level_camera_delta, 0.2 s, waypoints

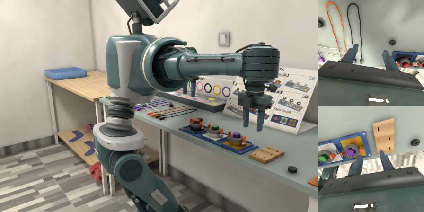R 337 349 968, 0 100 0, 59 0 -81, 48. L 150 325 1438, -1 100 0, 44 0 -90, 70. Base. Camera 456, -1 26 96, 100 3 0

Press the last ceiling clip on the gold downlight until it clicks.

R511479474500500500522 L500500500 B500500500
